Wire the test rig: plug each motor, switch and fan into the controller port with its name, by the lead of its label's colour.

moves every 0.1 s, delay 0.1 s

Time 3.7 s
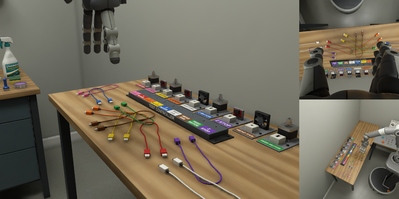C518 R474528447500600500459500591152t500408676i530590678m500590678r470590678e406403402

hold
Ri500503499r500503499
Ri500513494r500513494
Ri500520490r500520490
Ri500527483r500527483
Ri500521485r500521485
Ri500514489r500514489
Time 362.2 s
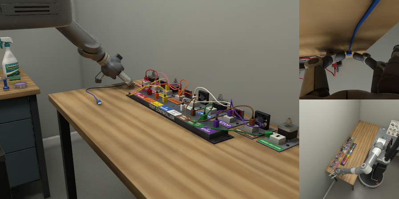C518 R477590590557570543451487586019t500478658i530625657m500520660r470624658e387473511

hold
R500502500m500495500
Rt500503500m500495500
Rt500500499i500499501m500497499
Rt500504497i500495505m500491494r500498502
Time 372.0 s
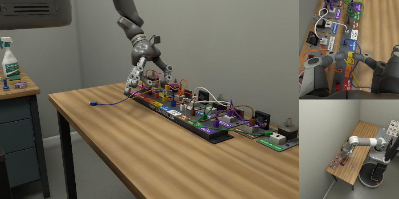C518 R511568504542579455424503435019t500478658i530625657m500520660r470624657e455426509

R457491499515480506500
R459495499513482509500
R461497501511483511500
R460500503510483514500
R458501504509483517500
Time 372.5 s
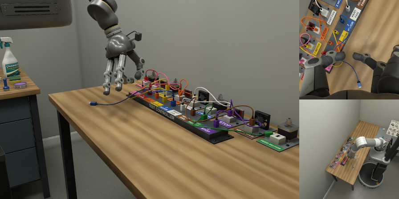C518 R488565505538592492450513414019t500478658i530625657m500520660r470624657e431409504

R455503506507483521500e499491493
R453506509506482525500e529488491
R456509512504484526500e540494495
R461509514501487525500e537504501
R463510514499488525500e532513507
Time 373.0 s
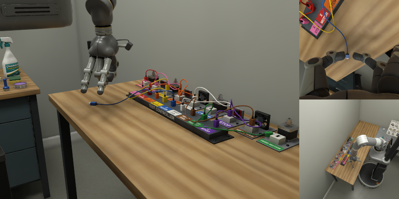C518 R462568509497600507474506404019t500478658i530625657m500520660r470624657e431405501

R466512515497490526500e528523513
R472512514496492524500
R481510511496495519500
R488507508497496514500
R495504505499498509500
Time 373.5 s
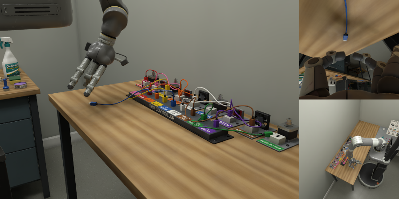C518 R446573514458591497489491401019t500478658i530625657m500520660r470624657e443415507

R499502503500499505500
hold
hold
hold
hold
hold
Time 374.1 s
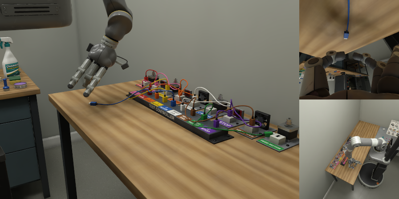C518 R445573515452588495491490401019t500478658i530625657m500520660r470624657e447419508

hold
R505508500501504505500
R510516500501507509500
R514520500501509512500
R513520500501509512500
R509522500500507509500
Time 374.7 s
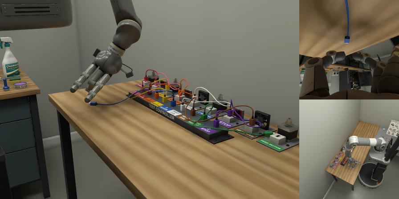C518 R448579516443582500484489402019t500478658i530625657m500520660r470624657e459428509

R506522500500504506500
R503518499
R501513499501501500500
R500509500
R500506500
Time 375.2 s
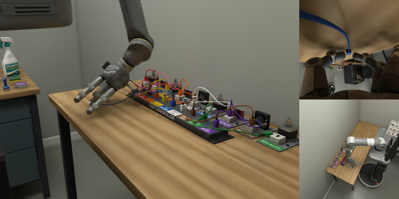C518 R451589516435576505478487403019t500478658i530625657m500520660r470624657e470441509

hold
hold
hold
Rt500503501m500497501
Rt500504501m500496501
Rt500504500m500495500
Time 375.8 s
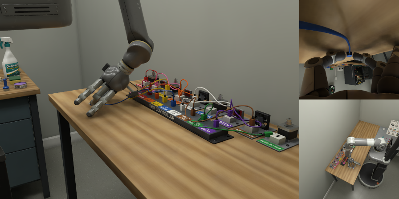C518 R451590516435576505478488403018t500478658i530625657m500519660r470624657e470442509

Rt500504500m500495500
Rt500504500m500495500
Rt500499500m500499500
Rt500503497i500497503m500493495r500497503
Rt500507495i500493506m500486491r500493506
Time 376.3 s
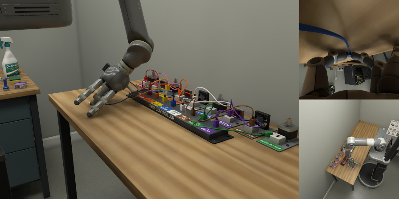C518 R451590516435576505478488403009t500482658i530625657m500515661r470624657e470442509

R500500500t500509494i500493506m500485491r500493506
R500496500t500506497i500492506m500490495r500492506
R500492500t500506496i500492506m500489494r500492506
R500486500t500507496i500492506r500492506
R500481500t500504497i500492505m500493496r500492505
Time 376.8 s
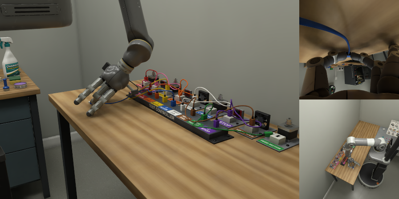C518 R451589516435576505478487403009t500482658i530615665m500514660r470615665e470441509

R500479500i500492505r500492505
R500480500i500492505r500492505
R500488500t500506497i500492505m500492496r500492505
R500496500
hold
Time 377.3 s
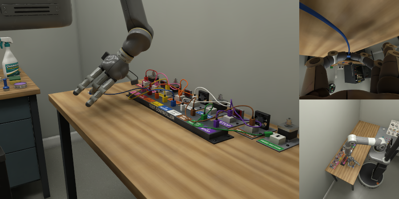C518 R451579516436576505478488403009t500482658i530603673m500514660r470602673e468432507

hold
R503495498497506499500
R508490495494513497500
R516486490489520497500i500499500m500491496r500499500
R524484486484525498500t500507496m500489494
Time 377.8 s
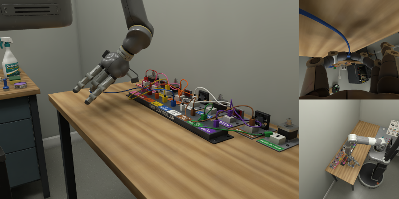C518 R453576514438578508465482408009t500482658i530600675m500514660r470599675e468426505

R530483484481528500500t500509495i500499500m500487493r500499500e502485491
R534482483480529502500t500510495i500497501m500485492r500498501
R536483482480530505500t500511494m500483491r500497501
R538484481481530507500t500512493i500497501m500481489
R541485481483530510500
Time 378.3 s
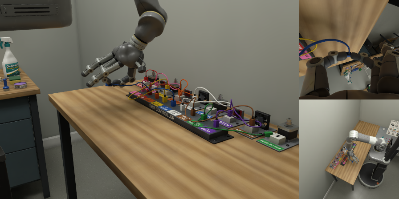C518 R469568507442581512428456446008t500482658i530597676m500514660r470596676e471421500

R542485481484530511500
R543486480486531512500t500513493m500480488
R544486481488531513500
R545488481490532513500
R546489481491533513500
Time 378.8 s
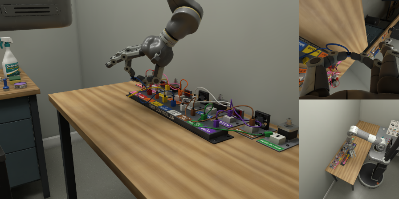C518 R493559497437573525426433507008t500482659i530595676m500513660r470595676e489422488

R546489482492533512500
R546490483492533512500
R545493485491533511500
R544496488490533510500
R541498491489533511500
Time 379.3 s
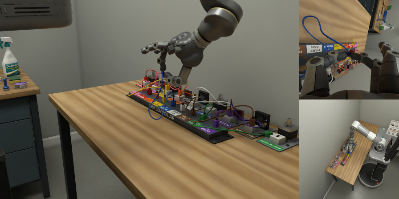C518 R519554489445566551464426557008t500482659i530595676m500513660r470595676e506425468

R538500494488532512500
R535503496486530514500e506505494
R531505499486528517500
R527509502487527519500
R524512503488526521500
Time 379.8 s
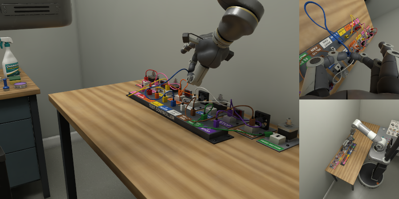C518 R539554486461569561522443579008t500482659i530595676m500513660r470595676e511427461

R522514504490525524500
R519516505492524525500
R514518506494523523500
R511518506497520520500
R508517505500516516500
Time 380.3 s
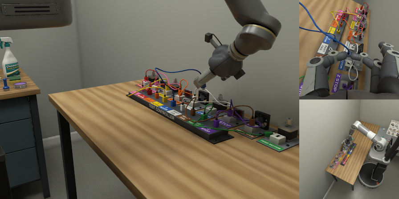C518 R551563489461564566574479564008t500482659i530595676m500513660r470595676e518440455

R506516503501513511500
R503512501501509506500
R501507501501506502500
R500503500t500512493i500499500m500483490r500499500
Rt500508495i500498501m500488494r500498501
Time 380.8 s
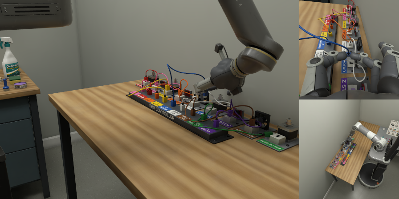C518 R553570491464556574589495546008t500482659i530595676m500513660r470595676e522450449

Rt500507496i500499501m500491495
Rr500500501
Ri500501500m500490495r500501500
hold
hold
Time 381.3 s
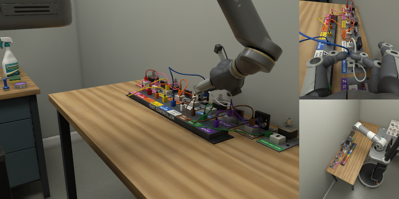C518 R553570491465556575589495546008t500482659i530594677m500513660r470594677e522450449

hold
R500500500
hold
R500503500500499501500
R501508501500498502500
R502511500500497502500
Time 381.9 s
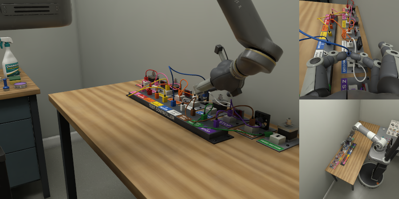C518 R554571491464556574588495547008t500482659i530594677m500513661r470594677e522451448

R502512498
R503510495
R505507492
R507504490
R509502491
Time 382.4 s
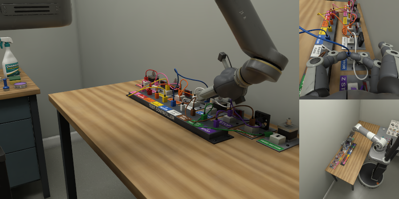C518 R555576488461556573587497549008t500482659i530594677m500513661r470594677e524458446

R509502492
R509503494
R508503496
R507503499
R504503503
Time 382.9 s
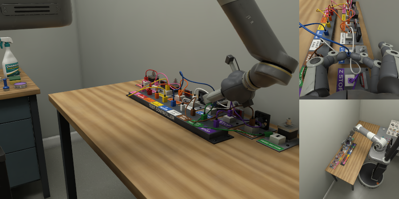C518 R561578485461556574587497549008t500482659i530594677m500513661r470594677e525463443

R499502507
R496500509
R495499510
R496499507
R498500503
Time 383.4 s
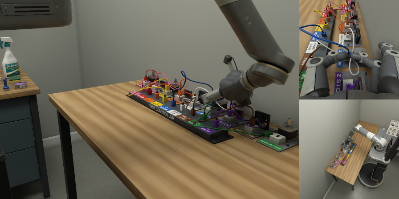C518 R559578489461556574587496549008t500482659i530594677m500513661r470594677e524463444

hold
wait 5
R500501498
R501502496
R502502493
R502501492
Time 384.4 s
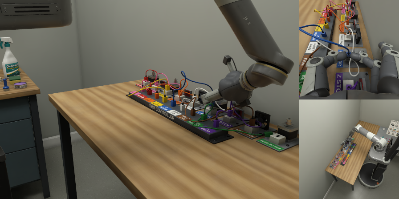C518 R559579489461556574587497549008t500482659i530594677m500513661r470594677e524463444

R503500491
R504499492
hold
R501500499
hold
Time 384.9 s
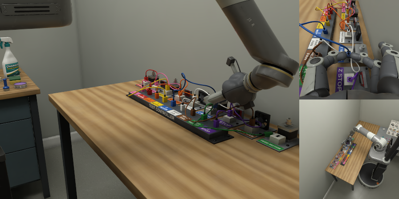C518 R561579485461556574587497548008t500482659i530594677m500513661r470594677e525464442

hold
hold
hold
R499500502
R498499505
R497499507
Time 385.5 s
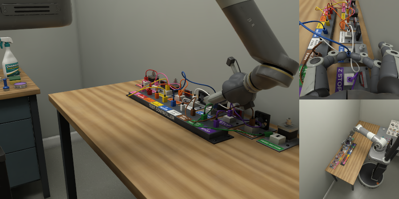C518 R561579485461556574587497548008t500482659i530594677m500513661r470594677e525465442

R497499508
R497499508
R497499507
R498500504
hold
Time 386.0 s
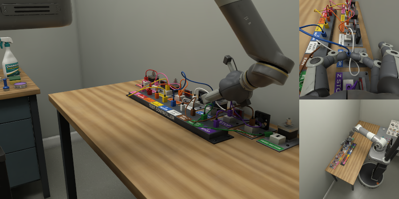C518 R559578489461556574587497548008t500482659i530594677m500513661r470594677e524463445

hold
hold
hold
R497500501499505499500
R495500501499510498500
R492499502499512496500
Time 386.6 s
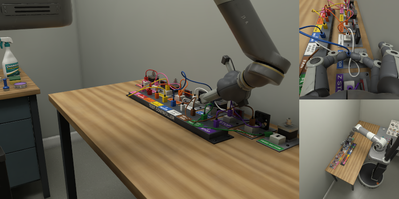C518 R559579490466557575590496544008t500482659i530594677m500513661r470594677e524461445

R489499503499511496500
R490500503499508497500
R493500503499505498500
R496500502
R498500500500501500500
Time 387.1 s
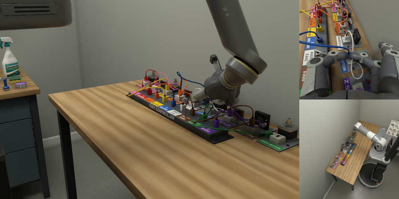C518 R555578491481559578595491529008t500482659i530594677m500513661r470594677e522451449

Rt500508496m500488494
Rt500509495m500486492
Rt500510494m500484491
Rt500512493m500482490
Rt500513492m500481488
Rm500480488
R500500500499500500500
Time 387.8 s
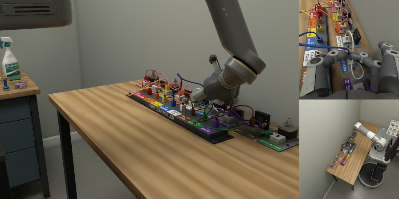C518 R554579491481559579595491529008t500482659i530594677m500513661r470594677e522451449

R501499499493500499500
R502497498487501498500t500512493m500482489e488481529
R502496498483502496500t500511494i500499500m500484491
R501498496482502496500t500512493m500482490
R501499494482502497500t500513492m500480488
